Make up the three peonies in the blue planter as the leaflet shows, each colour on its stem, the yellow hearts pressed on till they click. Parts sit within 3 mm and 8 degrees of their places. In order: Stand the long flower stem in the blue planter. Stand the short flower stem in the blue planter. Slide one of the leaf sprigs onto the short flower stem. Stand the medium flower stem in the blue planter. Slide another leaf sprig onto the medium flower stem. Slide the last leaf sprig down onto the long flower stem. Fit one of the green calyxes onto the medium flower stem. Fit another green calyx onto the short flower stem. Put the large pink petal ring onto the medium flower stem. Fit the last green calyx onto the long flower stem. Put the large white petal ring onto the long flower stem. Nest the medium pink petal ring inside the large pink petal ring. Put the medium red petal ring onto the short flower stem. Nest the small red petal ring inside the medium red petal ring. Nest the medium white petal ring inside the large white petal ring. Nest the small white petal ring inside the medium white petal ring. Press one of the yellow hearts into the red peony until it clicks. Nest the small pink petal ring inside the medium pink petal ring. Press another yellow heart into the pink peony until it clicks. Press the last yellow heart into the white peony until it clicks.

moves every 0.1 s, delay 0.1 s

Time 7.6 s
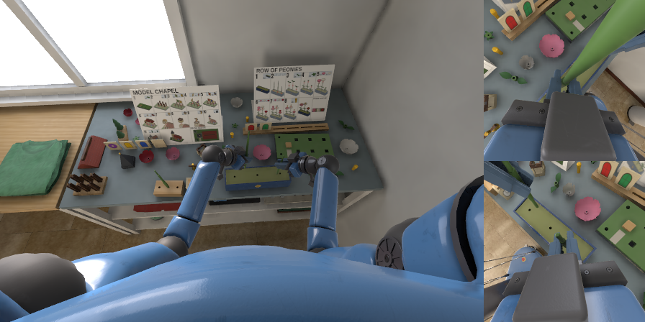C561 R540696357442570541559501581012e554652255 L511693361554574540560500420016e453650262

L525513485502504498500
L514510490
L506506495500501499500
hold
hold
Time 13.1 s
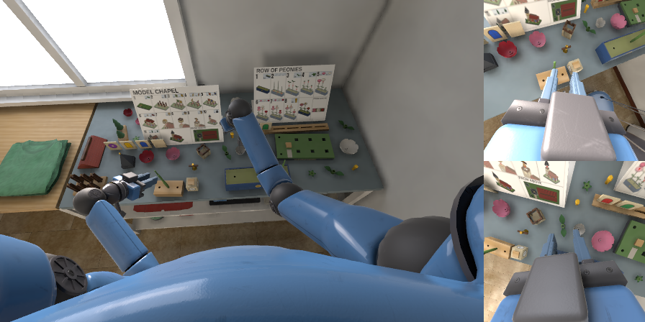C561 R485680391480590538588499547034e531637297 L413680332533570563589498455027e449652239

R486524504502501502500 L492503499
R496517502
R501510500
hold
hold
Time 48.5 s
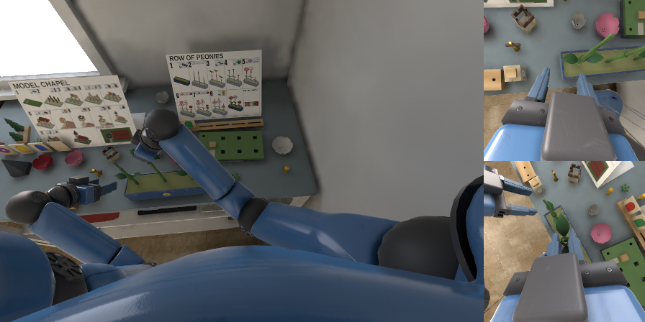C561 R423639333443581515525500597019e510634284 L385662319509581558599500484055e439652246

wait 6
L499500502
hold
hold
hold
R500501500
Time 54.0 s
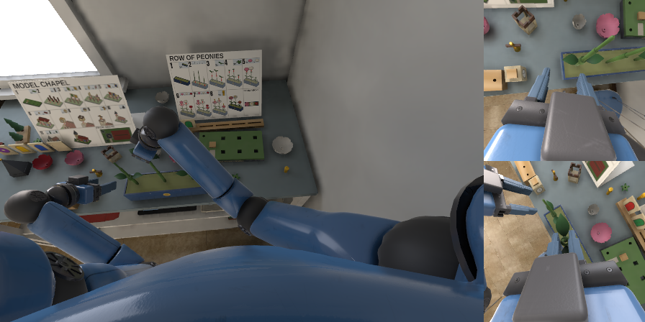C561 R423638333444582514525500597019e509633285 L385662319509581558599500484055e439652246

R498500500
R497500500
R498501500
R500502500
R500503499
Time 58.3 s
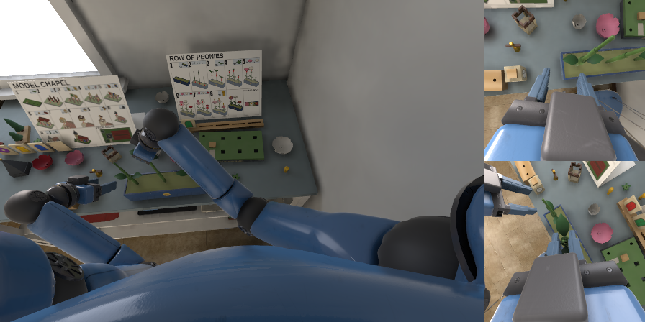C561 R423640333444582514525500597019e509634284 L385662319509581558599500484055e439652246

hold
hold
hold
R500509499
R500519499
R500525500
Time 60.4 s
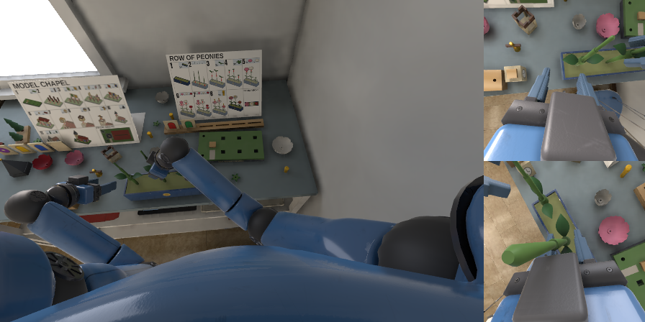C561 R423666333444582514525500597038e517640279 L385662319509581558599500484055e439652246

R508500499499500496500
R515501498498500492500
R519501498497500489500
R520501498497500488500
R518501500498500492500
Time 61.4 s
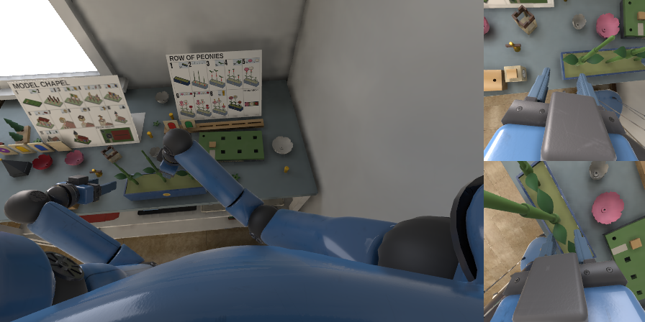C561 R435667334461591510524500597038e517639281 L385662319509581558599500484055e439652246

R502493497
R505485494
R509478494
R512475496500500500517
R510480499499499499500
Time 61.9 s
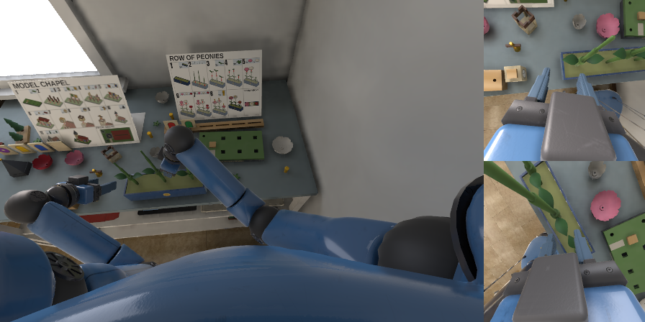C561 R438661333461591510525500597038e518640280 L385662319509581558599500484055e439652246

R505488503499498497500
R498493512497495494500
R494496520494492491500
R493498526491490489500
R495499529490489488500
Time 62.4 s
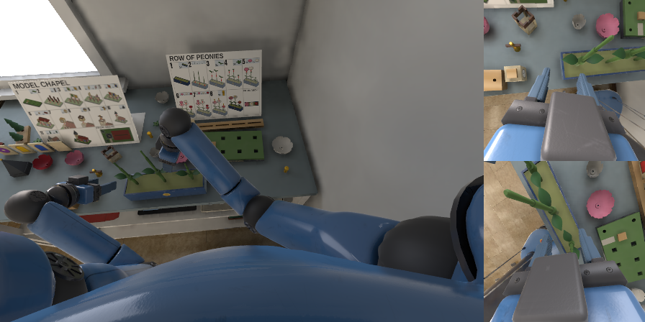C561 R439654337468595503517503598055e512634288 L385662319509581558599500484055e439652246

R498497528491489490500
R501496525491490492500
R503494522491490493500
R505493519492491494500
R505493515495493496500
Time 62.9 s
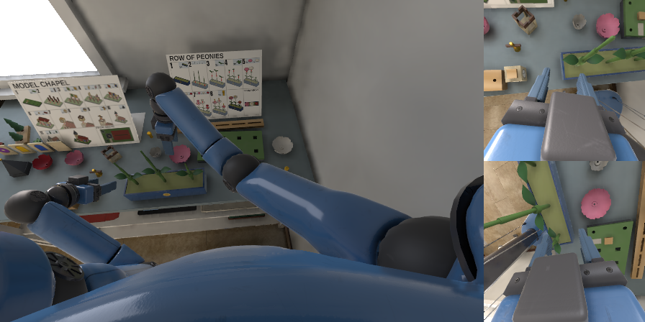C561 R439653352488597480499520598055e500610306 L385662319509581558599500484055e439652246

R505494510497495497500
R503496504499497499500
R501498501500499500500
hold
R500500500
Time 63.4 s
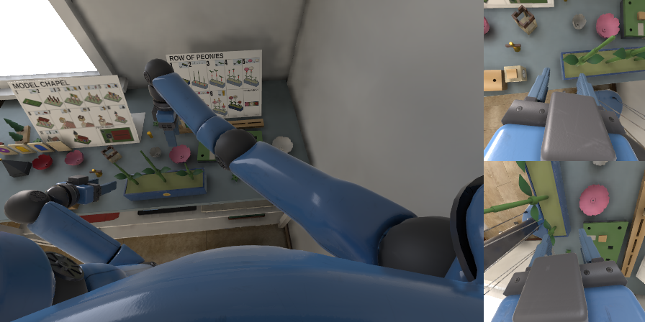C561 R441650356494596474492526596055e498599313 L385662319509581558599500484055e439652246

B500501500
B501504500
B502508500
B503514500
B504521500
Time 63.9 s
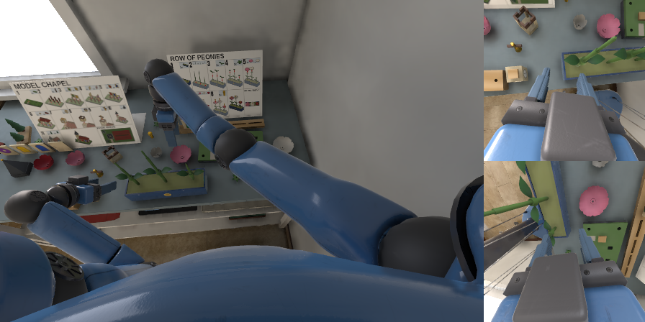C561 R440650356494596474492526596055e497598313 L384662319509581558599500484055e438652246

B506527500
B507532500
B509537500
B510542500
B510546500
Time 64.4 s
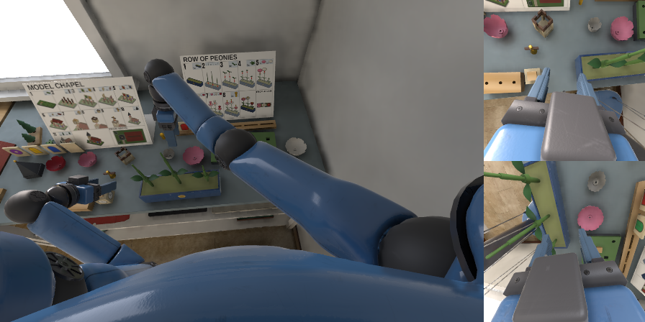C561 R440650356494596474492526596055e497599313 L385662319509581558599500484055e438652246

B511550499
B512554499
B513557500
B513559500
B514562500
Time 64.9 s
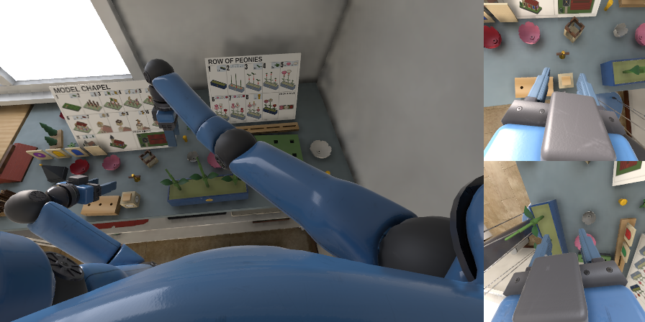C561 R440650356494596474492526596055e497598313 L385662319509581558599500484055e438652246

B514564499
B515564499
B515564500
B515565500
B514564499
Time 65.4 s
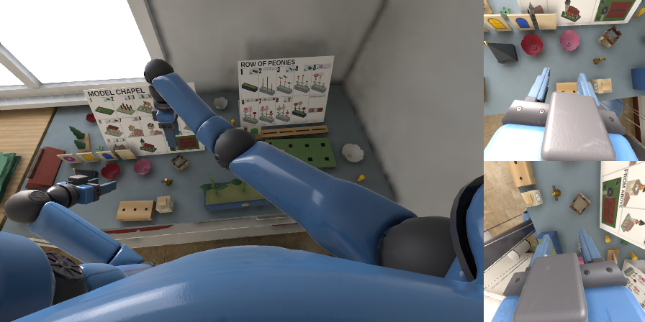C561 R440650356494596474492526596055e498598313 L385662319509581558599500484055e439652246

B514563500
B513561500
B513558500
B513555500
B512552499
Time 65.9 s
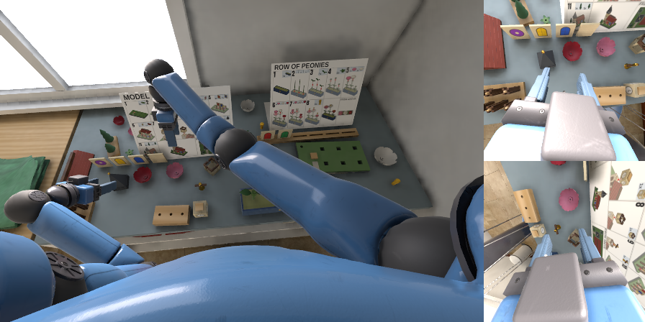C561 R441650356494596474492526596055e498598313 L385662319510581558599500484055e439652246

B511548499
B510544500
B509539500
B507534500
B506529500
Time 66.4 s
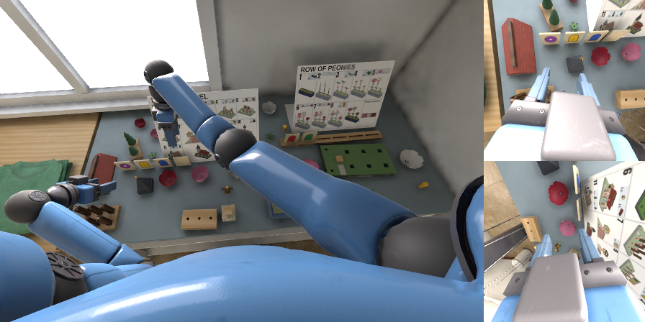C561 R441651356494596474492526596055e498598313 L385662319510581558599500484055e439652246

B505524500
B504517500
B503511500
B501505500
hold
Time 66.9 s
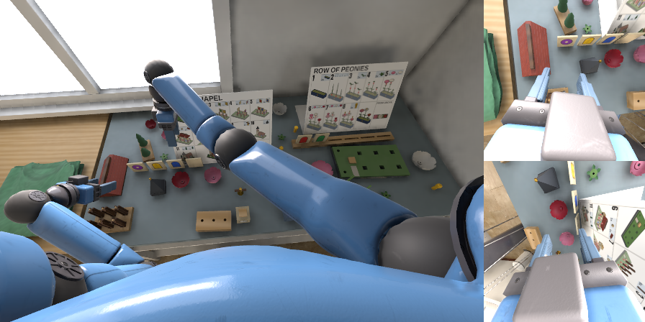C561 R441651356494596474492526596055e498598313 L385663319510581558599500484055e440652246

hold
hold
hold
hold
R504495509501500501500 L502498509499504500500
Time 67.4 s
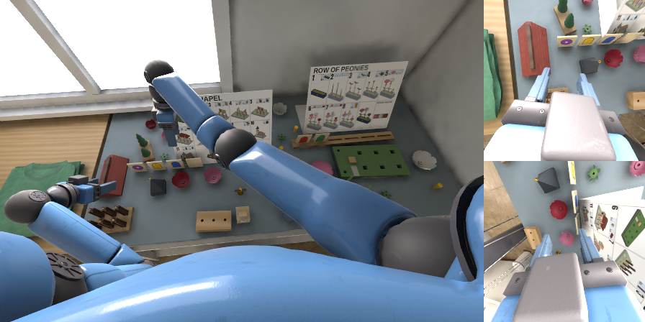C561 R440650357494596474492526596055e497598313 L385662319509581558599500484055e438652246

R511488519502499502500 L506496520498510500500
R520480531503499502500 L511497534497517500500
R527476539504499502500 L515500546496523501500
R531474544505499503500 L518503551495526501500
R534473544506498503500 L520506552495527502500
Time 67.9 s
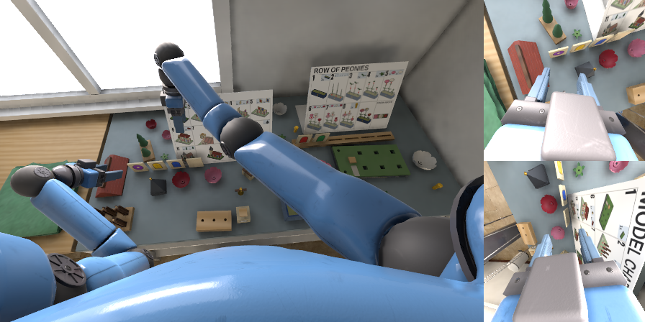C561 R448642369491597478490521597055e502594319 L389662334522583551592499461055e429649257

R537473542506498502500 L523509550496528503500
R540474540506499501500 L525513547497528503500
R543474538507500501500 L526518543497528504500
R544476536507499501500 L525525538498528505500
R546477535507499500500 L523533532499527506500
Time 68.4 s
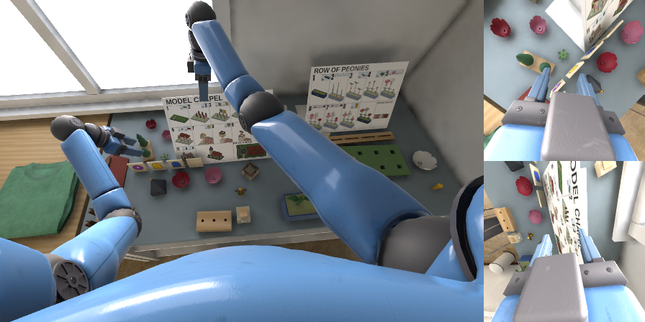C561 R469628392488599489487509599055e513586329 L402668360539588526559498419055e421639281

R549478533507500500500 L520539524499526506500
R551480530507500499500 L515541514499524506500
R553483527507501498500 L509540505500520505500
R555486524507502498500 L504531500501513504500
R558490521506502498500 L501520498501506503500
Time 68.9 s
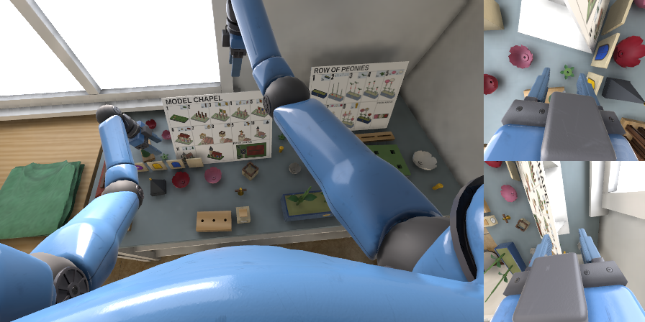C561 R497617410488599502487496599055e527582335 L412689372538593505515499401055e422630295

R559496517505502498500 L500509498500502501500
R560502513505504497500 L500503499
R558513507504506497500
R555523500503507498500
R547535493502507499500
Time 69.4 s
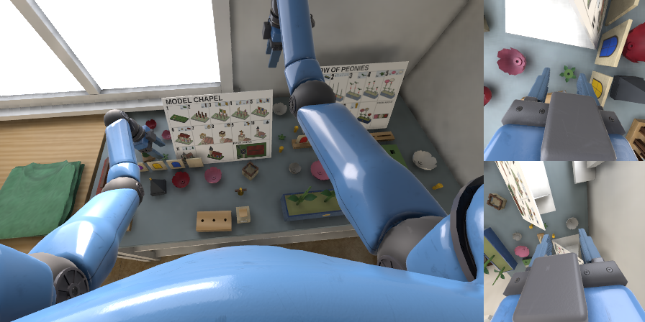C561 R530617419493599513493487599055e543588337 L412694372536593503510500400055e422629297

R538545487500508500500
R527551482498508502500
R518554480497508502500
R510556479496508503500
R505557478496508503500
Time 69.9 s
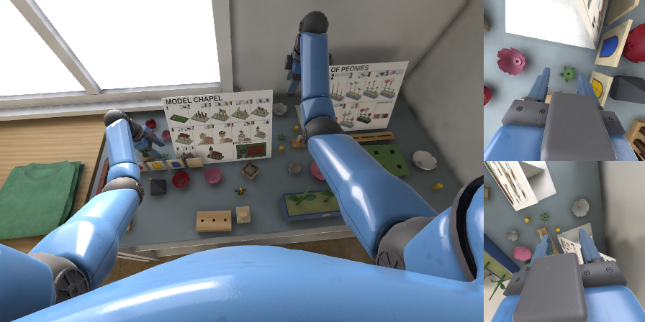C561 R548642411494599513508488599055e553610328 L412694371536593503510500400055e422629297

R502558479496507503500
R499558481496506503500
R497558483496506503500
R496557486496505503500
R497551490498503502500
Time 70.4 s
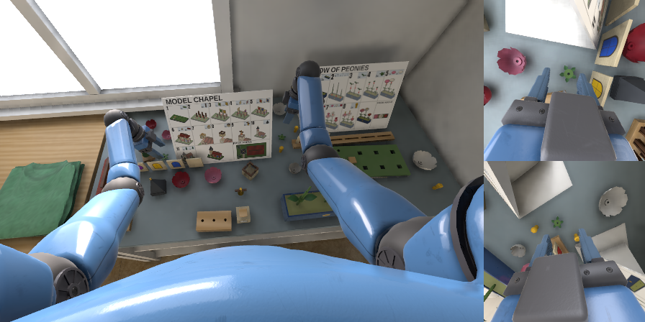C561 R549674401489599506521497598055e554623318 L412694372536593503510500400055e422629297

R498541495499502501500
R499529497
R499518499500501501500
R500508499
hold
